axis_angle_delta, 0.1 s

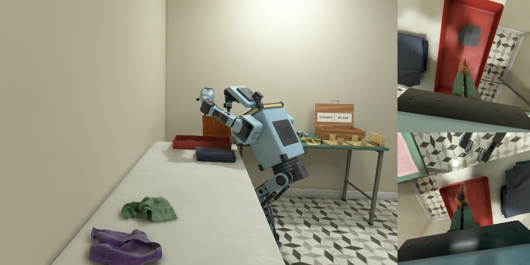R 417 32 279, -1 0 -100, -67 75 0, 3. L 570 167 279, 7 8 -99, 67 -74 -2, 4. Base. Camera -1132 1973 597, 69 -70 -19, -71 -70 3

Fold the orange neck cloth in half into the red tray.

right position: 0.0 0.0 0.0; rotation: -0.22 0.21 -0.95 0.1; gripper: 0.0
left position: 0.0 0.0 0.0; gripper: 0.6
base: 0.0 0.0 0.0
